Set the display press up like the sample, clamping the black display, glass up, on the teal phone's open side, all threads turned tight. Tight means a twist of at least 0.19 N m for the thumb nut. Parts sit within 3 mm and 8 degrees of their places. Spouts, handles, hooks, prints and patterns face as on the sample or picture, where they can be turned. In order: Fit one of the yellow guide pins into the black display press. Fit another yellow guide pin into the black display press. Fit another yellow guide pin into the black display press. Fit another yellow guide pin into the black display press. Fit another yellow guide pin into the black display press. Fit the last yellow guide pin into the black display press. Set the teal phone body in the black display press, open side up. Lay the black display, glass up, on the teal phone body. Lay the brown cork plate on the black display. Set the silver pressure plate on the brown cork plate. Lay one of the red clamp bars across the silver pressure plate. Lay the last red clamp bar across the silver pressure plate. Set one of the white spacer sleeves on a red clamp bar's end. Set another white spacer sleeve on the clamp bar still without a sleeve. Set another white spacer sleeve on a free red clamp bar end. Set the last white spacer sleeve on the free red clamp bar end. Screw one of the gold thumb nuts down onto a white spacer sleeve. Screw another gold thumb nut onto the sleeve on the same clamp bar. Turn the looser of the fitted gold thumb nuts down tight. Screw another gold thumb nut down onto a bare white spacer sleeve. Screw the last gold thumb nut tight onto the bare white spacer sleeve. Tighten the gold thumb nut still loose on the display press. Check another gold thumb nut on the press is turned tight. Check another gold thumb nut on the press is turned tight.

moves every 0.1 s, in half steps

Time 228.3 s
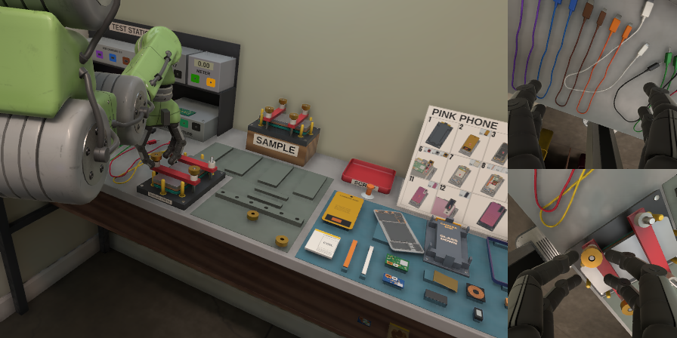C528 R456604449500600500585500553033t518476647i518524647m482523646r482477646e455547371 L369588517500600500600500495126t518574647i518426647m482426647r482574647e371539441

R501498496500504500500t500506500i500495500m500496501r500504501
R501498496500508500500
R499498496500510500500t500506500i500495500m500496500r500505500
R497500497500518500500t500501500i500495500m500494500r500506500
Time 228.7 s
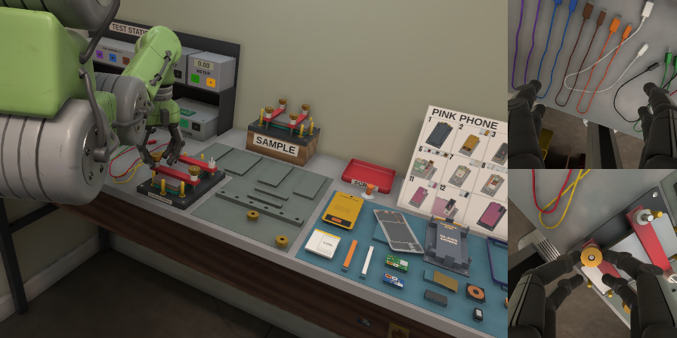C528 R456604448500600500587500549024t518480647i518520647m482520647r482480647e455547371 L369588517500600500600500495126t518574647i518426647m482426647r482574647e371539441

R493500496500552500500t500504499i500497499m500496499r500504499
R486500495500592500500t500509497i500488496m500488496r500511496
R483500496502612500500t500516494i500481492m500482492r500518492
R484498500502616500500t500517493i500478490m500481491r500519491
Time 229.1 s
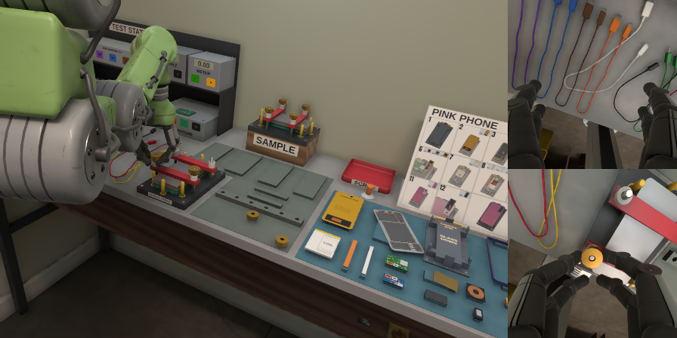C528 R453604448500600500600500495021t518482647i518519646m482509643r482491643e455550371 L369588517500600500600500495126t518574647i518426647m482426647r482574647e371539441

R484498504500616500500t500518493i500476490m500486494r500515494
R485498506500618500500r500511495
R488498509500618500500i500477491m500490496r500510496
R491498513500616500500t500515494i500478491m500491496r500508496
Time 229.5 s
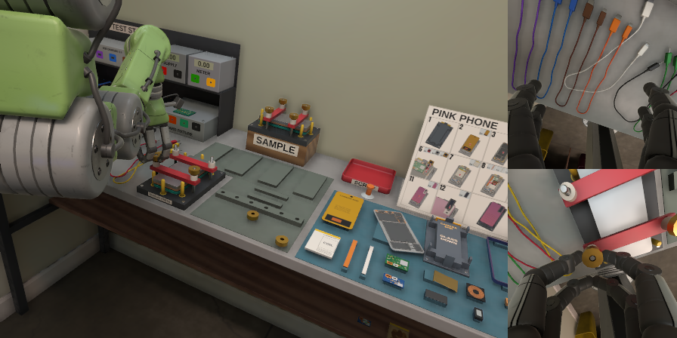C528 R450604450500600500563500422020t518483647i518519646m482506642r482495642e453554373 L369588517500600500600500495126t518574647i518426647m482426647r482574647e371539441

R493498514502616500500t500514495i500481493m500493497r500506497
R498498515502616500500t500512496i500482494m500495498r500505498
R500498515500618500500t501511496i500484494m500497499r500503499
R504498516500616500500t501510496i500485495m500498499r500502499
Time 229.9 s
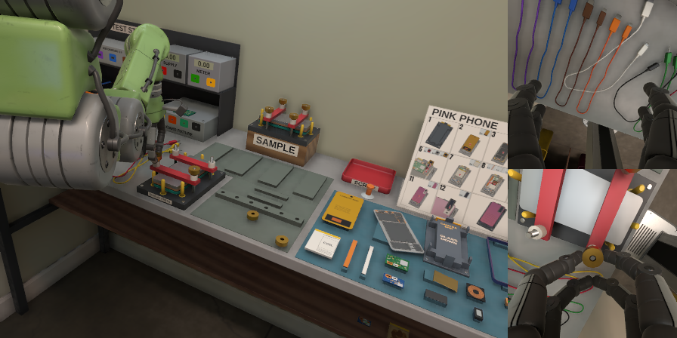C528 R449604453500600500484500401020t518483647i518519647m482506643r482494643e453557378 L369588517500600500600500495126t518574647i518426647m482426647r482574647e371539441

R507498513502616500500t500509497i500487496m500499500r500501500
R511498512502616500500t500508497i500488496m500501500r500499500
R515498509500616500500t500507497i500489496
R516498506500618500500t500507498i500490497m500502501r500498501
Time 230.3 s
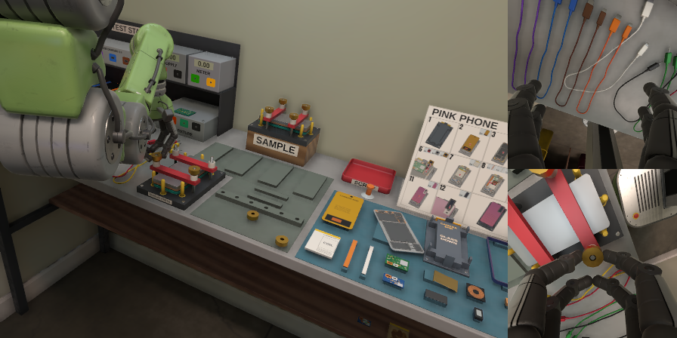C528 R451604456500600500416500446021t518482647i518519647m482507643r482493643e454560381 L369588517500600500600500495126t518574647i518426647m482426647r482574647e371539441

R517500504502618500500
R518498499502616500500t500509497i500487496m500498500r500502500
R517498496500616500500m500498499r500502499
R517500494500618500500t500508497i500489496m500500499r500501499
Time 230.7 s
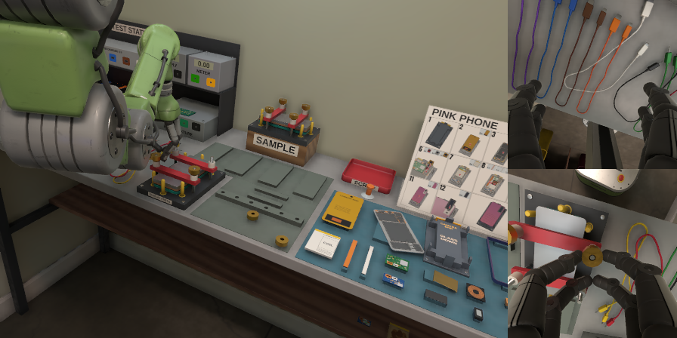C528 R455604457500600500404500527021t519482647i518519647m482507644r482493644e455563383 L369588517500600500600500495126t518574647i518426647m482426647r482574647e371539441

R516500490500616500500t500507497i500491497m500502500r500498500
R515498486502616500500t500506498i500493498m500503501r500497501
R512498483502618500500t500508497i500490497m500500501r500499500
R508500482500618500500t500512496i500486495m500495498r500505498
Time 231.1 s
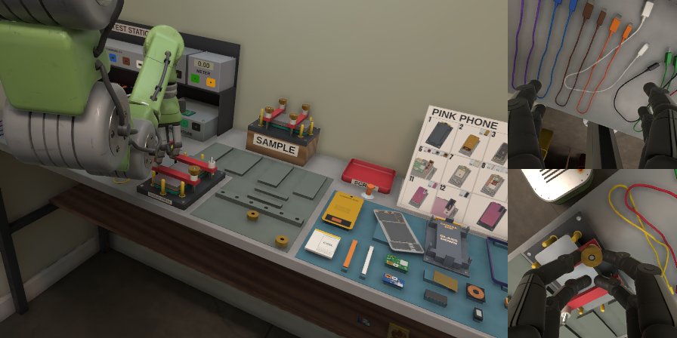C528 R458604454500600500456500590021t519481647i518518647m482509644r482491644e456567381 L369588517500600500600500495126t518574647i518426647m482426647r482574647e371539441

R503500481500616500500t500514495i500483494m500492497r500508497
R501498479500616500500
R497498480500618500500t500513495i500485494m500496498r500504498
R493500481500618500500t500511496i500487495m500498499r500502499
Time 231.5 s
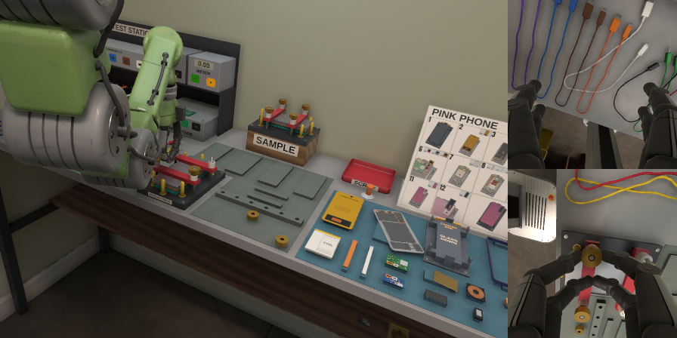C528 R458604451500600500537500593020t519481647i518518646m482506643r482494643e456570379 L369588517500600500600500495126t518574647i518426647m482426647r482574647e371539441

R489498482500618500500t500510496i500489496m500499500r500501500
R488498486500610500500m500501500r500499500
R492500492500570500500t500509497i500489496
R497498495502528500500
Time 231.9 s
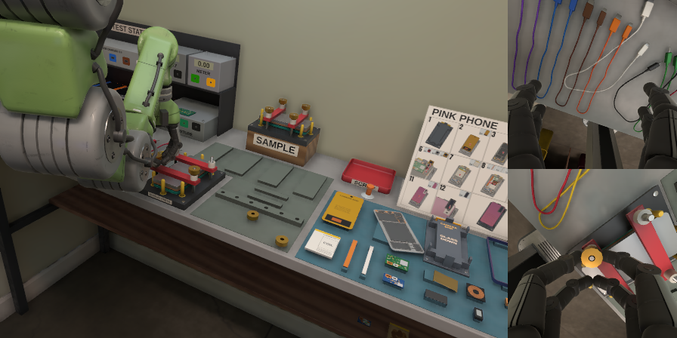C528 R456604448500600500589500546021t518481647i518518646m482508643r482493643e455569377 L369588517500600500600500495126t518574647i518426647m482426647r482574647e371539441

Rt500512496i500486495m500497499r500503499
R501498498t500513495i500484494m500494498r500505498
Rt500510496i500487495m500495498
R501498498500496500500t500503499i500496499m500499500r500501500
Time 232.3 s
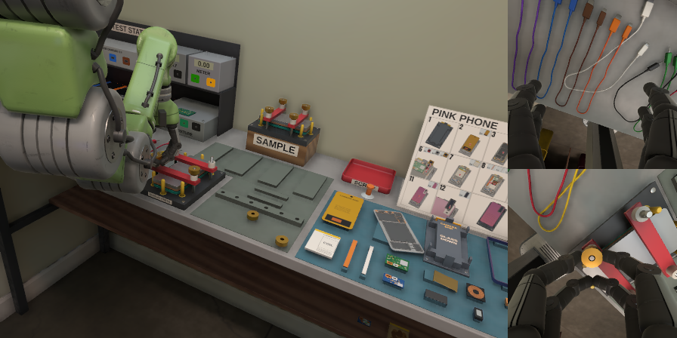C528 R456604448500600500590500544021t518482647i518518646m482506643r482494643e455570376 L369588517500600500600500495126t518574647i518426647m482426647r482574647e371539441

R503498497500492500500t500499500i500501500m500502500r500499500
R503498497500490500500t500498500i500502500m500503500r500498500
R501498498500490500500t500498500i500502500m500503500r500497500
R501500498500490500500t500498500i500503500m500504500r500496500
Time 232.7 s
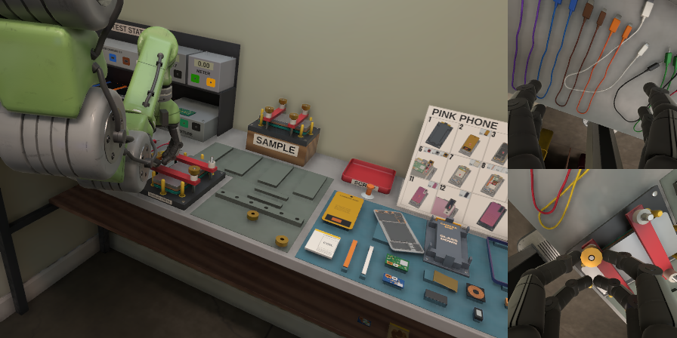C528 R456604448500600500587500549025t518479647i518520647m482509643r482492643e455569376 L369588517500600500600500495126t518574647i518426647m482426647r482574647e371539441

R504500499500484500500t500495500i500505500m500509501r500491501
R507498502500448500500t500496500m500512503r500488503
R510498508500408500500m500511503r500488503
R511500510500388500500i500501500m500508502
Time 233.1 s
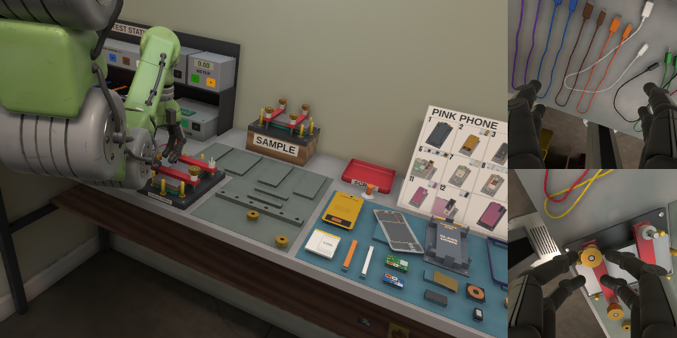C528 R457604450500600500564500577034t518475647i518525647m482520646r482481645e456568377 L369588517500600500600500495126t518574647i518426647m482426647r482574647e371539441

R509500512500386500500r500495501
R504498516500384500500m500503501
R500496516500382500500
R498498515500384500500
